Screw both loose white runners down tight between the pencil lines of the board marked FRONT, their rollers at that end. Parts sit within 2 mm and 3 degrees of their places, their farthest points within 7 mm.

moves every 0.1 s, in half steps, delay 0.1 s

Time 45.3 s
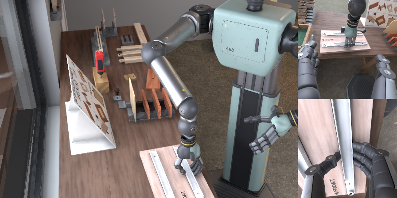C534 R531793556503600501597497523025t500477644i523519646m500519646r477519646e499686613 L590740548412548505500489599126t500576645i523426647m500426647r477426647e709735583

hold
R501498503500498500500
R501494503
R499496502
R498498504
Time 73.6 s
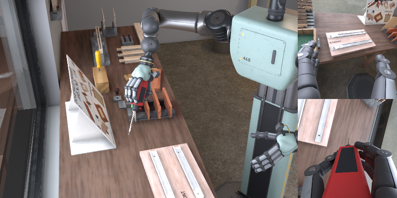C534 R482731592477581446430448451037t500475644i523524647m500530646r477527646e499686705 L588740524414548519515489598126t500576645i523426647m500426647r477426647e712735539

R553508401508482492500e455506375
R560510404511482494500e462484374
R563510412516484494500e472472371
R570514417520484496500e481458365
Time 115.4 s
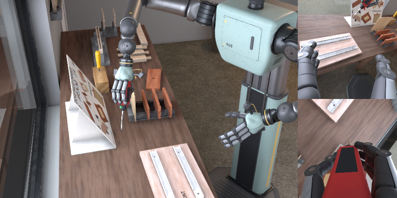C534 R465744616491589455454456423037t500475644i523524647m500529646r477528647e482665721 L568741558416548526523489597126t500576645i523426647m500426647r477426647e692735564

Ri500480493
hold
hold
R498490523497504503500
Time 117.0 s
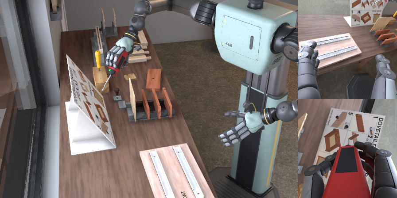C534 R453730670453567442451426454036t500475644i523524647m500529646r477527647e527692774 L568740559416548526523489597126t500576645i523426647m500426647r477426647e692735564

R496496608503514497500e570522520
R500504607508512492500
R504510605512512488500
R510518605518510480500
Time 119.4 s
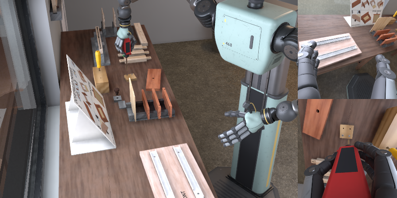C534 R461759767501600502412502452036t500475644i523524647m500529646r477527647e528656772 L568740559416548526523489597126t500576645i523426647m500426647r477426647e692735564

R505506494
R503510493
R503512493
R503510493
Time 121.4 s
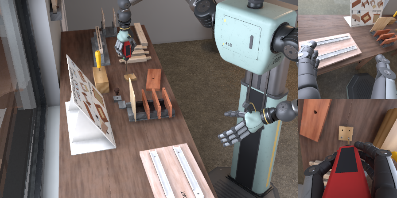C534 R461762766501600502412502452036t500475644i523524647m500529646r477527647e527657772 L568740559416548526523489597126t500576645i523426647m500426647r477426647e692735564

R503470499
R503478499
hold
R504494502
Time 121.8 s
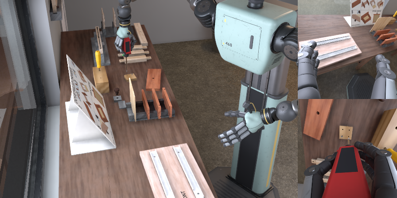C534 R461757765501600502412501452036t500475644i523524647m500529646r477527647e528655772 L568740559416548526523489597126t500576645i523426647m500426647r477426647e692735564

hold
hold
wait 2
R503496497
R506494496
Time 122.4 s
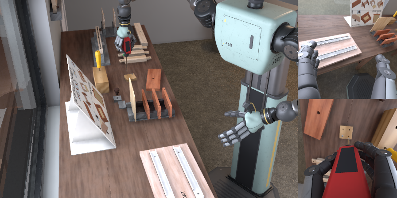C534 R462756766501600502412502452036t500475644i523524647m500529646r477527647e528655772 L568740559416548526523489597126t500576645i523426647m500426647r477426647e692735564

R505494498
hold
hold
R503474499
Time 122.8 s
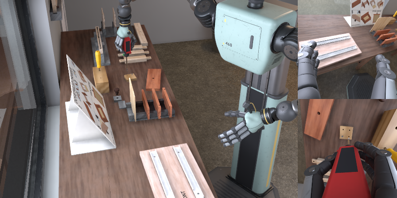C534 R462756765501600502412502452036t500475644i523524647m500529646r477527647e529655772 L568740559416548526523489597126t500576645i523426647m500426647r477426647e692735564

R503454493499500502500e512480499
R500446465491498509500e526468501
R499448434486494518500
R498454411480492524500
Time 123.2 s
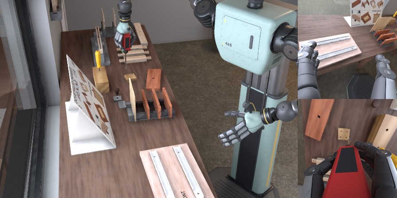C534 R461748760496600498413496451036t500475644i523524647m500529646r477527647e532651772 L568740559416548526523489597126t500576645i523426647m500426647r477426647e692735564

R497462404477492527500
R495464399475490526500
R493464398475490526500
R493466398477490527500
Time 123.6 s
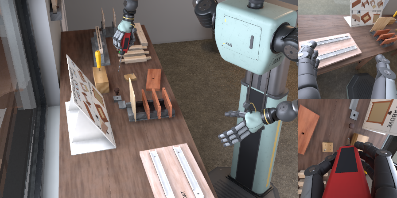C534 R459740739478596481420471448036t500475644i523524647m500529646r477527647e542651776 L568740559416548526523489597126t500576645i523426647m500426647r477426647e692735564

R495468399476490529500
R495466399474492528500
R495466399474492528500
R495468399477490527500
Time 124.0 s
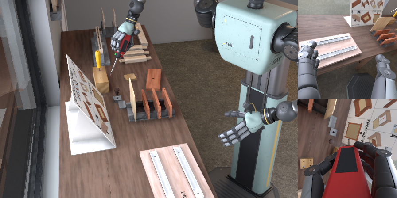C534 R456734717461584463431447451036t500475644i523524647m500529646r477527647e548657779 L568740559416548526523489597126t500576645i523426647m500426647r477426647e692735564

R495470397478490525500
R495474393479490521500
R500480393481488518500
R503490394485486513500e449528491
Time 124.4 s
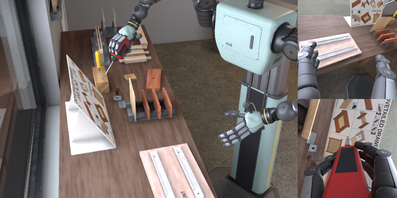C534 R454728694451570448446429456037t500475644i523524647m500529646r477527647e547663780 L568740559416548526523489597126t500576645i523426647m500426647r477426647e692735564

R506496393490486509500e433528483
R510504393493486501500e419528475
R514508395497484497500
R518516396501484492500
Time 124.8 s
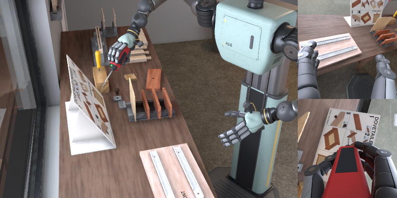C534 R455728670454564438454424455037t500475644i523524647m500529646r477527647e533669777 L568740559416548526523489597126t500576645i523426647m500426647r477426647e692735564

R521522400503484488500
R521522400503484488500
R522522401506482487500
R528522398510482487500
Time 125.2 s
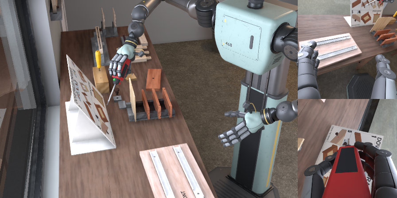C534 R459734647467569435454428448037t500475644i523524647m500529646r477527647e512674766 L568740559416548526523489597126t500576645i523426647m500426647r477426647e692735565

R532520398514482489500
R538520401518484488500
R544518401525484489500
R547516409527484493500e427512358
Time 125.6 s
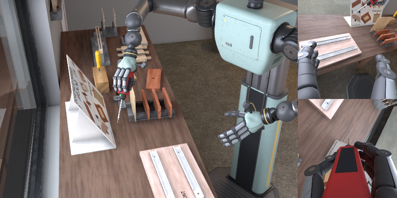C534 R466739625483578440455440434037t500475644i523524647m500529646r477527647e492682745 L568740559416548526523489597126t500576645i523426647m500426647r477426647e692735565

R553514412531482494500e438490345
R555512421535484496500e454478344
R559510428535486496500e468462341
R560510430535486496500e488446341 Le500496500
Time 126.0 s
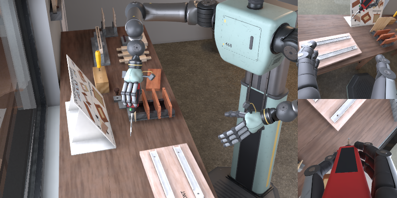C534 R475743609492590456461457419037t500475644i523524647m500529646r477527647e479681714 L568741559416548526523489597126t500576645i523426647m500426647r477426647e692735565

R556510433536486498500e504436344
R555510435536484498500e523436340
R555510435534486498500e541438343
R555514437532486497500e558444346
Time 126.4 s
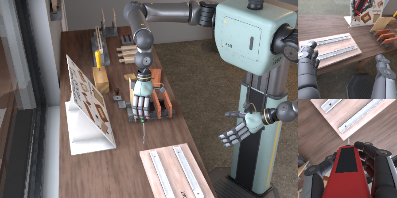C534 R488746593498599484471484406036t500475644i523524647m500529646r477527647e479669680 L568740559416548526523489597126t500576645i523426647m500426647r477426647e692735564

R549522445529488498500e566462363
R530530467518492499500e548482412
R513534490e523492462
R500522504
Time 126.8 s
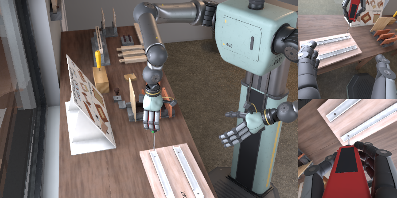C534 R496752583499600502477502403036t500475644i523524647m500529646r477527647e491660653 L569741558416547526523488597126t500576645i523426647m500426647r477426647e692735565

hold
hold
hold
R504504502
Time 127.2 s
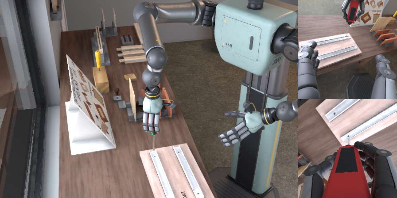C534 R496754583499600501477501403036t500475644i523524647m500529646r477527647e491660652 L568740559416548526523489597126t500576645i523426647m500426647r477426647e692735564

R503510503e502500495
R502514505e506494492
R502512505e506494492
R505514504e502504495
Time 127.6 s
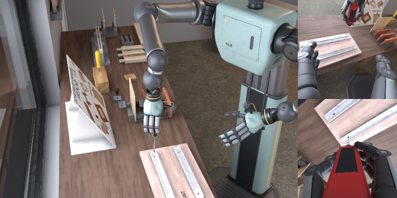C534 R496757583499600501477501403036t500475644i523524647m500529646r477527647e492660652 L568741559416548526523489597126t500576645i523426647m500426647r477426647e692734565

R505510504e503506493
R502506505
hold
hold
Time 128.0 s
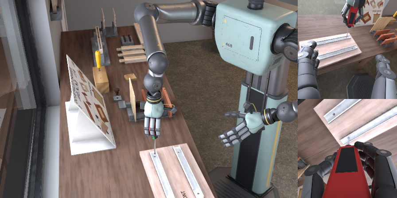C534 R497760583499600501477501403036t500475644i523524647m500529646r477527647e492660651 L568741558416548526523488597126t500576645i523426647m500426647r477426647e692735565

hold
hold
hold
R498496505
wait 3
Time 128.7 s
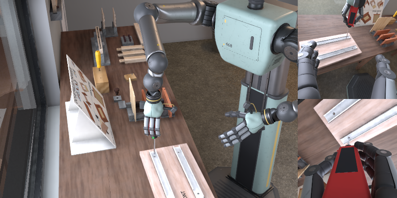C534 R496760584499600501477501403036t500475644i523524647m500529646r477527647e492660652 L568741559416548526523489597126t500576645i523426647m500426647r477426647e692735565

R501498503
R504502502
R504504502
R501504503
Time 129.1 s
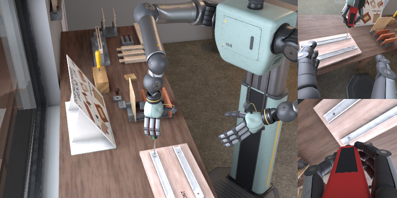C534 R497761584499600501477501403036t500475644i523524647m500529646r477527647e492660651 L568740559416548526523489597126t500576645i523426647m500426647r477426647e692735565

R500504504
R500506504
R500508504
hold
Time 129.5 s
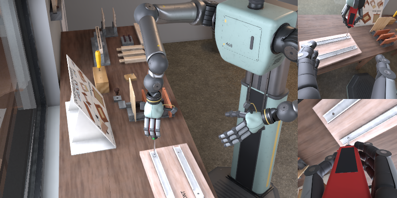C534 R497761583499600501477501403036t500475644i523524647m500529646r477528647e492661651 L569740559416547526523489597126t500576645i523426647m500426647r477426647e692735565

hold
hold
R502508505
R502510505
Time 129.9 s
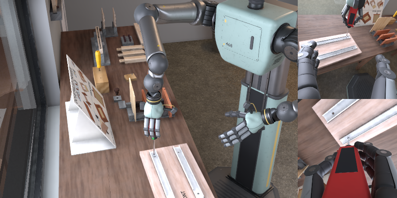C534 R496761583499600501477500403036t500475644i523524647m500529646r477528647e492661651 L568740559416547526523489597126t500576645i523426647m500426647r477426647e692735565

R502508505
R502508505
R502510505
R500512504
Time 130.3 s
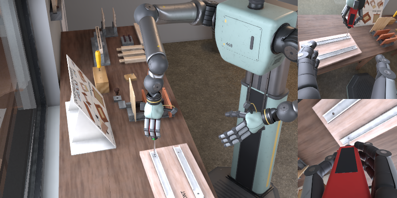C534 R497762584499600501477501403036t500475644i523524647m500529646r477528647e492661651 L569740559416547526523489597126t500576645i523426647m500426647r477426647e692735565

R499512506
R501514507
hold
hold
